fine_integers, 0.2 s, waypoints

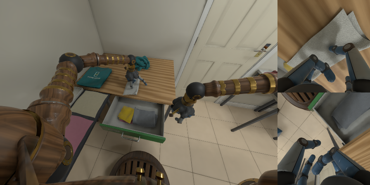R 467 -193 886, 9 0 -100, 100 0 9, 40, tips 0 -27 179, -26 0 114, 0 32 179, -60 0 179. L 794 207 802, 0 0 -100, 100 7 0, 55, tips 0 37 179, -26 0 114, 0 -37 179, -140 0 160. Base. Head 11 49. Camera 113 14 1488, 64 12 -76, 18 -98 0
46748,-19343,88588,21772,21761,925,3996,0,-2738,17914,-2599,2,11351,4,3218,17906,-6012,2,17914,79419,20678,80208,-21379,-22999,28,5462,0,3710,17863,-2562,-5,11363,4,-3712,17874,-14049,-5,16042,0,0,0,1844,8548

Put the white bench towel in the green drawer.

46780,-19327,88583,21773,21768,924,4022,0,-2741,17911,-2622,2,11384,4,3213,17952,-6020,2,17923,79319,20623,79867,-21385,-22988,40,5498,0,3745,17888,-2538,-6,11424,-13,-3686,17918,-13964,-5,16036,-24,-13,-2,1844,8549
